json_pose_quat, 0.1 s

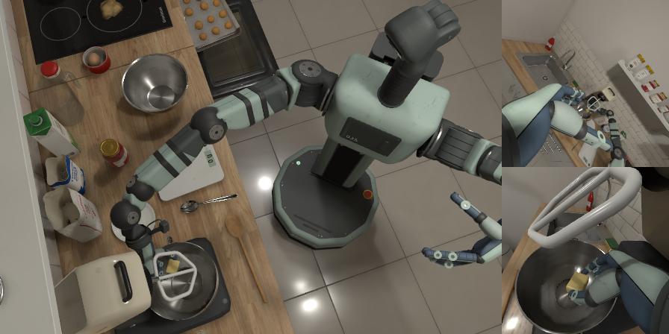R 656 -325 1118, -20 54 -82, 97 19 -11, 21, tips 12 15 104, 12 60 105, 5 38 53, -8 37 46. L 409 131 1572, 0 -100 -7, -90 -3 42, 81, tips 13 10 103, 18 -89 104, 3 -89 105, -11 -90 102. Camera 658 -88 2235, -29 -14 -95, -44 90 0
{"right": {"position": [0.656, -0.325, 1.118], "rotation": [0.266, -0.618, -0.725, -0.148], "gripper": 0.021, "thumb": [0.012, 0.015, 0.104], "index": [0.012, 0.060, 0.105], "middle": [0.005, 0.038, 0.053], "ring": [-0.008, 0.037, 0.046]}, "left": {"position": [0.409, 0.131, 1.572], "rotation": [0.574, 0.619, -0.392, 0.365], "gripper": 0.081, "thumb": [0.013, 0.010, 0.103], "index": [0.018, -0.089, 0.104], "middle": [0.003, -0.089, 0.105], "ring": [-0.011, -0.090, 0.102]}}

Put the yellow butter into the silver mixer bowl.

{"right": {"position": [0.653, -0.301, 1.084], "rotation": [0.245, -0.578, -0.770, -0.115], "gripper": 0.006, "thumb": [0.013, 0.028, 0.102], "index": [0.014, 0.048, 0.102], "middle": [0.005, 0.037, 0.053]}, "left": {"position": [0.408, 0.131, 1.572], "rotation": [0.574, 0.619, -0.393, 0.365]}}
